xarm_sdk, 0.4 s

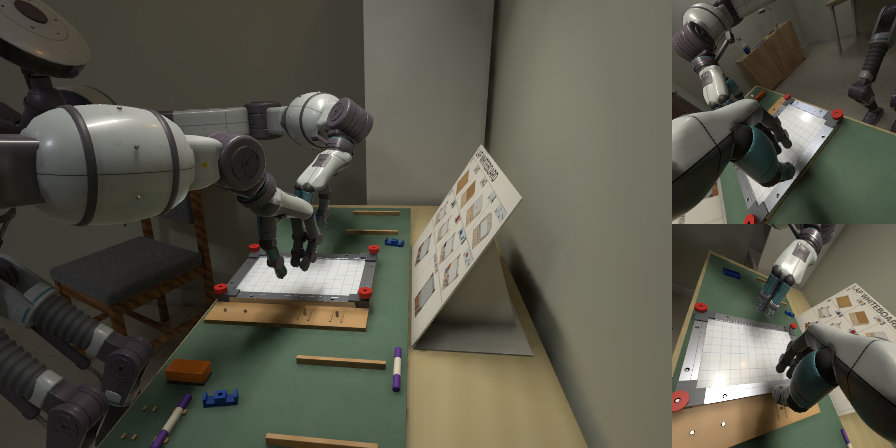R 715 -129 887, 1 1 -100, 56 83 2, 25, tips 22 35 153, 34 80 155, 9 81 154. L 719 82 889, -3 -3 -100, 41 91 -4, 25, tips 22 -35 154, 34 -81 155, 9 -81 154. Base. Camera 933 -871 1242, -16 93 -34, 99 16 -4
right.set_servo_cartesian([714.8, -129.1, 887.3, 179.0, 0.0, 146.3])
right.set_gripper_position(176)
right.move_thumb(22.0, 35.4, 153.0)
right.move_index(34.2, 80.1, 154.9)
right.move_middle(9.3, 80.7, 154.1)
left.set_servo_cartesian([718.9, 82.3, 888.5, -177.7, -0.7, 155.8])
left.set_gripper_position(181)
left.move_thumb(21.8, -35.3, 153.7)
left.move_index(34.0, -81.0, 154.9)
left.move_middle(9.2, -81.0, 154.3)
base.move(0.0, 0.0, 0.0)

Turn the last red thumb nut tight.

right.set_servo_cartesian([821.0, -130.7, 883.2, 178.9, 0.3, 162.7])
right.set_gripper_position(174)
right.move_thumb(22.3, 35.0, 153.0)
right.move_index(34.1, 80.0, 154.4)
right.move_middle(9.3, 80.8, 154.1)
left.set_servo_cartesian([824.4, 82.2, 883.0, -178.8, -0.1, 165.4])
left.set_gripper_position(180)
left.move_thumb(21.6, -35.4, 153.7)
left.move_index(34.0, -80.9, 154.9)
left.move_middle(8.9, -81.3, 154.5)
base.move(-0.1, 0.0, 0.0)
